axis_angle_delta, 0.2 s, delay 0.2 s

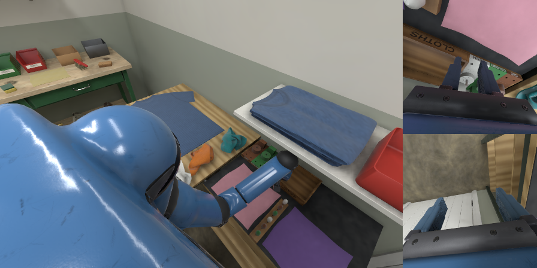R 516 -396 23, 0 0 -100, 0 100 0, 94. L 611 160 92, 28 9 -95, -31 95 0, 33. Head 52 46. Camera 81 63 806, 43 55 -72, 78 -62 0

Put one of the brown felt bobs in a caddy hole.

right position: 0.6 0.7 0.0; rotation: 0.02 -0.01 1.00 0.7
left position: 0.0 0.0 0.0; rotation: 0.01 0.04 1.00 0.3
head: -0.2 0.1
